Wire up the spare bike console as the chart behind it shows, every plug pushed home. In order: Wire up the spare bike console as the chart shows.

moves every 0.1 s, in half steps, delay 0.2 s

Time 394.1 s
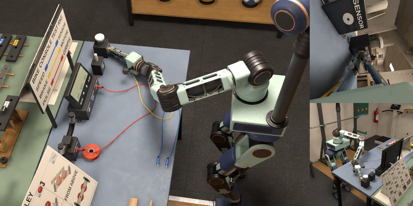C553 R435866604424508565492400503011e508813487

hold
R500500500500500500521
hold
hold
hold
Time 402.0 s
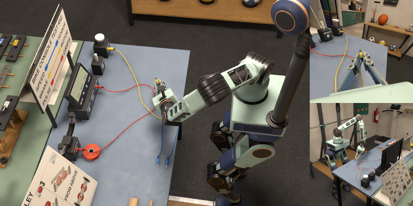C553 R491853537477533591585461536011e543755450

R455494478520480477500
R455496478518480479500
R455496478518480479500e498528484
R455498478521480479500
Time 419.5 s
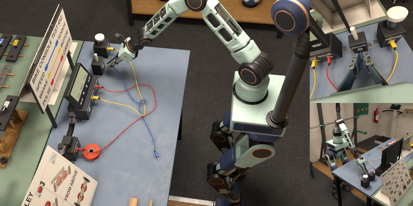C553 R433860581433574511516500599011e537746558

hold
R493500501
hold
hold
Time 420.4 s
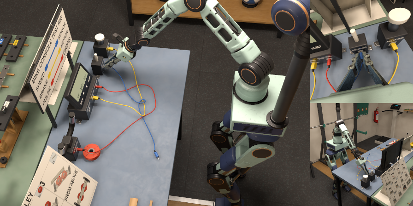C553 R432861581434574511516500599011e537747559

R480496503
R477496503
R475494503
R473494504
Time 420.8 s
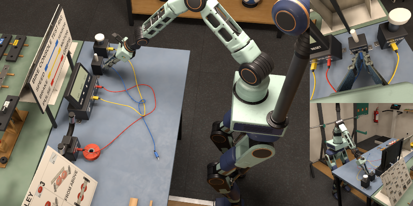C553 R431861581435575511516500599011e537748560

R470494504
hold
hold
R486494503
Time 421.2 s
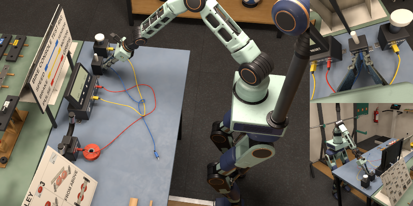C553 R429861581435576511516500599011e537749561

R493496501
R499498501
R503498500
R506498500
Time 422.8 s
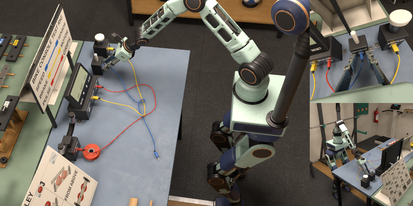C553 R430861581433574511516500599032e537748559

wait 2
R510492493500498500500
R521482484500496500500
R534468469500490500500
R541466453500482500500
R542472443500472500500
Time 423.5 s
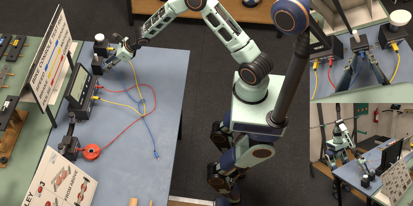C553 R433858579433573509513500599032e541743559

R538476436499464499500
R535480436497462500500
R532480436499460501500
R532482433499460501500
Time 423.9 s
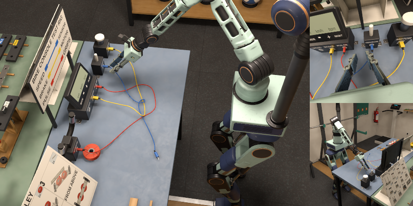C553 R443852564433574493488499599032e556743572

R532484433499460501500
R532488433497460503500
R532490433497460503500
R531492435499462501500
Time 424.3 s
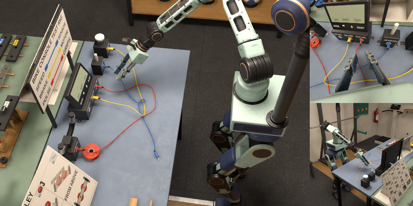C553 R450849550438574474460499592032e568757587

R532494433499462501500
R532496433499462501500
R532496433499460499500e499562521
R531498435499462499500
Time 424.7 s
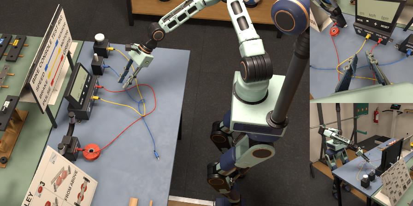C553 R456848537446574460439499579032e572769593

R531498432499462501500
R531500432500462500500
R531500432499462499500
R531502432499462499500
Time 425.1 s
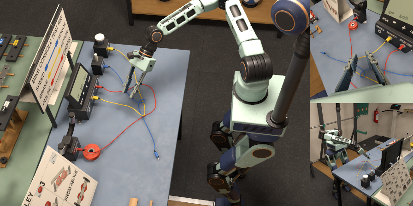C553 R463848523460574446419499558032e568778595

R531502435500462500500
R529504436500462500500e459532490
R531504435500462500500e455532486
R531506435500464500500
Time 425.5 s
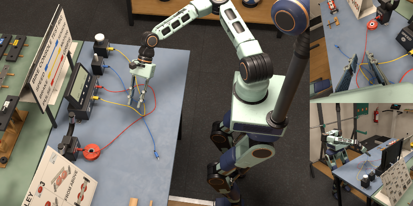C553 R470849508478574437405499532032e560785593

R531506432500464500500
R528506438500464500500
R529508436500462500500
R529510436499462499500
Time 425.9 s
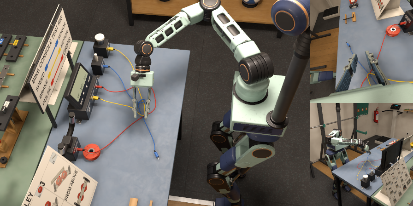C553 R476850493496575433400499505032e549789588

R529512436499464499500e440528461
R528516438500466500500
R528518438499466501500
R527524442500474500500
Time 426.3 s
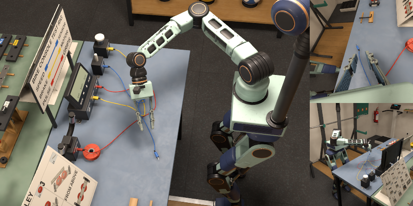C553 R482852479515574435403500477032e536794580

R522526449500482500500
R515522465
R508516480500498500500
R504506493
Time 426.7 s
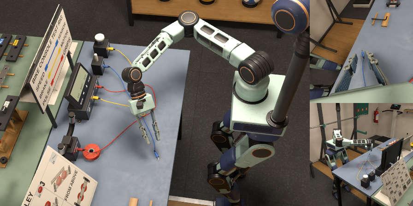C553 R487857467527574438408500460032e528797573

hold
hold
hold
hold
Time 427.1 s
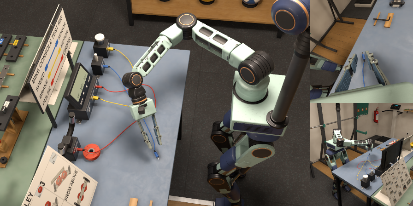C553 R488859465527574439409500460032e528797572

R497516500
R497532500500502500500
R499546499e503526503
R500552497500504500500e501532499
R501542490e497524497
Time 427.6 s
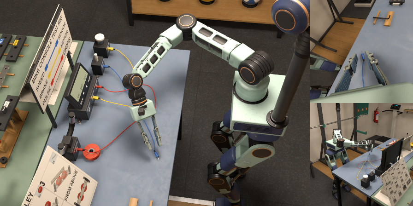C553 R488864465527574438408500460032e528800572

R506530486e496510496
R507518487501500501500e497506497
R503506491e499500499
R501504496
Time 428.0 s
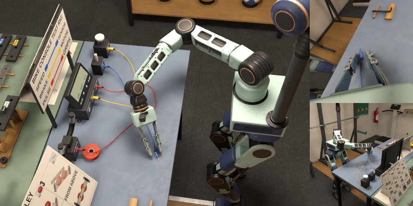C553 R488872463526574438408500462032e527804571

hold
hold
R501504499500500500468
hold
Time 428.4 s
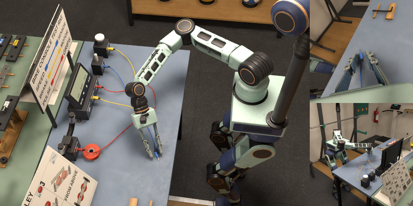C553 R489872462526574438408500462032e527804571

hold
R499502499
hold
hold
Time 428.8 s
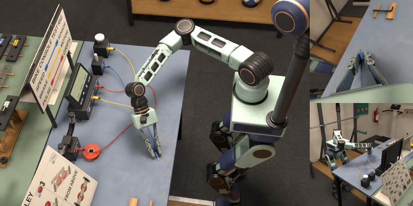C553 R489873462526574438408500461011e527804571

hold
hold
R496488501500502500500
R493474504500506500500
R487462510500516500500
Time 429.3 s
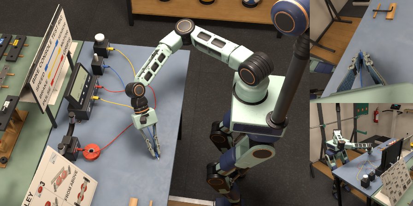C553 R489872462526574438408500462011e527804571

R482456513500524500500
R476460516500532500500
R473466516499536499500
R472472517499536499500e531468525
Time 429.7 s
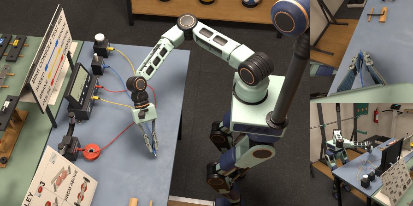C553 R485864464516575435403500475011e531796576

R469476520500538500500e530464521
R468480521500538500500e528462520
R466482523500538500500
R466486523500538500500
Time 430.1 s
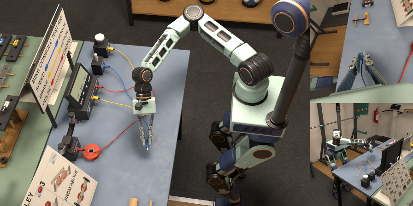C553 R479858468497574433400500504011e538787581

R465486521500538500500
R465486521500538500500
R466488523501536499500
R466492523501536499500
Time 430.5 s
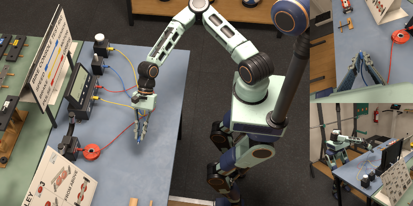C553 R471854473478574436405500532011e542774580

R465494524501538499500
R465494524501538499500
R465494524501538499500
R466498523501538499500
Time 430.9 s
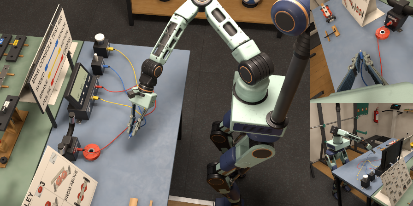C553 R464852479462574445418500557011e542753570

R465498524503538500500
R462494527503538500500
R461490529503540500500
R461494529503540500500
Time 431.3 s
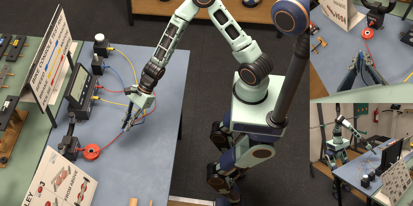C553 R456851483448574457437500577011e541732540

R461496526504538499500
R463498526504538499500
R465498527503540500500
R463500526503540500500
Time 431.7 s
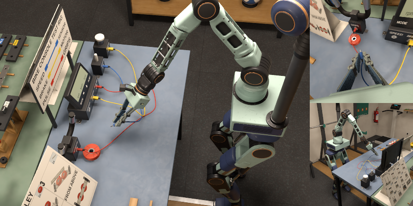C553 R447849489438574474461500592011e540726518

R462502524504540499500
R465504524503538497500
R465504521501538499500
R459504521503534500500
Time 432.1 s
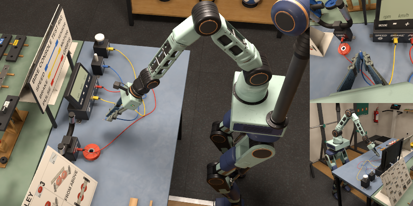C553 R439847494433574493490500599011e539727500

R459504519504528499500
R468504513503518500500
R479504507503510500500
R490504504
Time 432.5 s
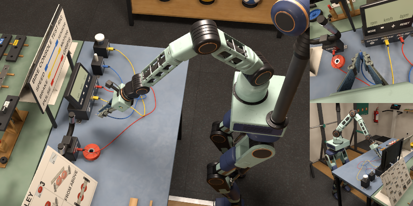C553 R429847498434574509514500599011e537733485

hold
hold
hold
hold
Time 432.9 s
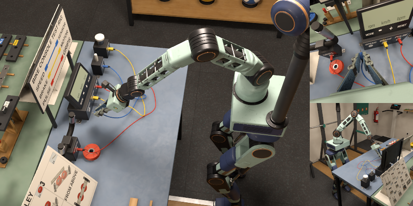C553 R428847499434574511515499599011e536735483

R499512513
R497526525
R495540540497500500500
R495548548
R492544545
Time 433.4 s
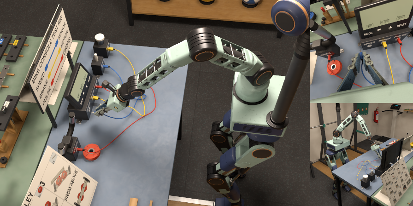C553 R427851503434574511516499599011e532737487

R489536537
R485522524
R485510513
R483502506
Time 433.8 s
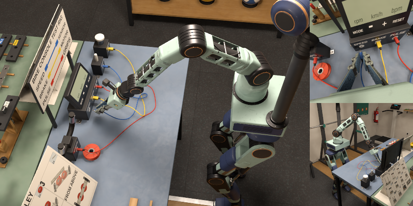C553 R425860512434574511516500599011e526741495

R482502504
R483502503
R487498501
hold
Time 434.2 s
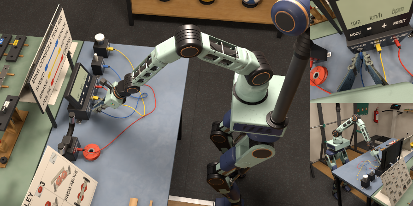C553 R422861513434575510516500599011e524743496

hold
hold
R492498500
R487498501
R484496502
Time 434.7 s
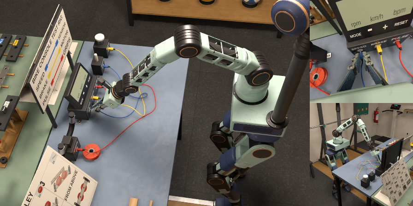C553 R421861513434575510516500599011e524743497

R486496503
R482496502
R479496502
R476496504
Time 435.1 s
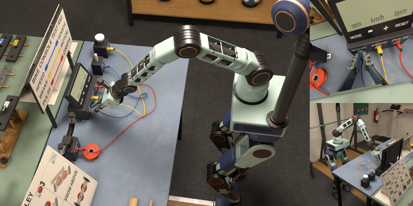C553 R420861513435575510516500599011e523744497

R475496503
R479496504
hold
hold
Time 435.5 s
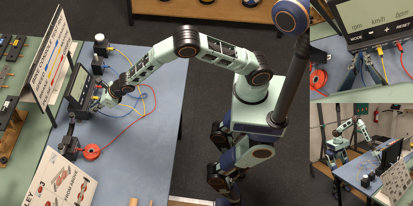C553 R418861514436576510516500599011e522745498

R486498503
R492498503
R499500501
R504500501
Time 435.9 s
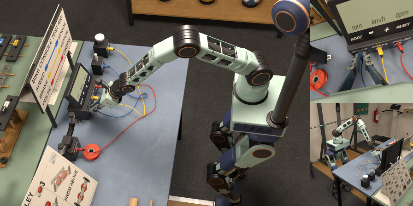C553 R418861514435575510516500599011e523745498

hold
hold
R504500501499500499521
hold
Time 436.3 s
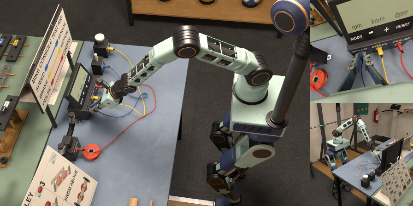C553 R418861514434574510515500599011e523744497

hold
R500500500
hold
hold
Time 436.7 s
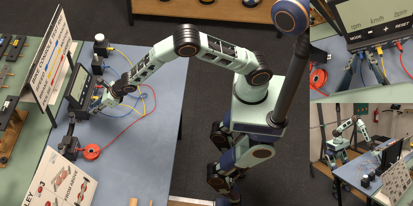C553 R419861514434575510515501599032e523744498

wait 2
R504494499
R508486497
R518474496
R530462496
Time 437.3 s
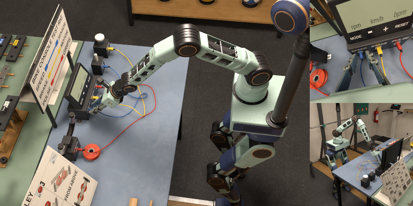C553 R420859514434575510515501599032e524743498

R542450494
R554440491
R564434490
R569436490
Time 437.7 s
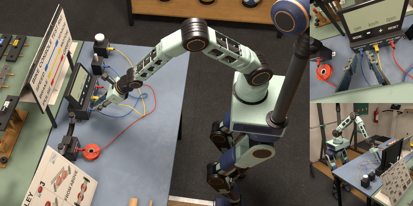C553 R429849512434574510515501599032e534733497

R564442490501500499500
R554450491
R537468494
R521480498
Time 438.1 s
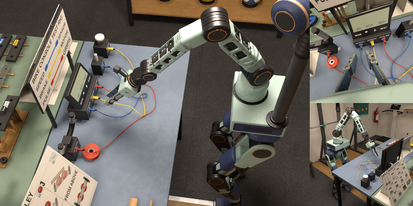C553 R443836510434574510515501599032e550721495

R510492499
R503498500
hold
hold
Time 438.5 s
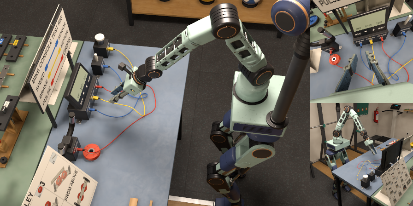C553 R446833509434575510515501599032e553719494

hold
hold
hold
hold
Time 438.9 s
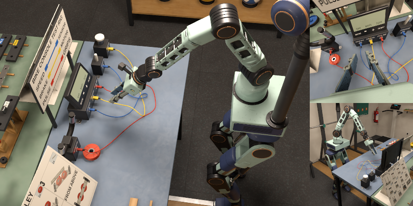C553 R446833510434575510515500599032e553719494

hold
hold
hold
hold
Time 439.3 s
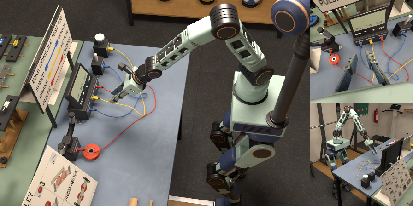C553 R446833510434575510515500599032e553719494

done
